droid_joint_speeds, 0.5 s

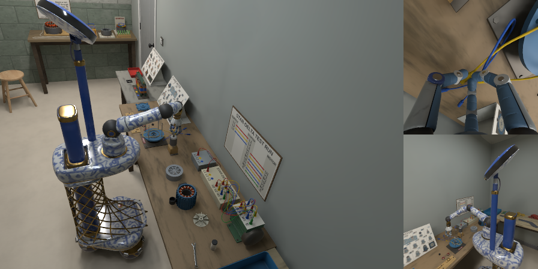R joints 14 68 60 86 -64 64 -53, 553 202 55, 0 1 -100, -40 92 1, 5, tips 0 -14 144, 7 7 142, -5 6 142. Torso joints 585. Base. Camera -66 -1369 1302, 38 71 -59, 91 -40 11

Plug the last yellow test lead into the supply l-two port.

[0.08, -0.28, 0.07, 0.09, 0.17, 0.02, 0.65, 1.00, 0.000, -0.002, 0.002, 0.003, 0.001, 0.002, -0.002, 0.002, 0.003, 0.001, 0.000, 0.000, 0.000]
